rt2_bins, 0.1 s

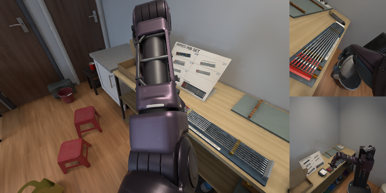R 40 -532 855, -5 -22 -97, -83 55 -8, 13, tips 14 22 90, 14 58 92, 6 36 63, -8 33 56, -18 33 50. Base. Head -72 42. Camera 75 -83 1331, 23 -70 -67, -95 -31 0

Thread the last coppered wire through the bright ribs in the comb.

0 128 128 136 119 128 128 213 128 128 128 128 128 128 128 128 128 128 128 128 128 128 128 128 128 128 128 128
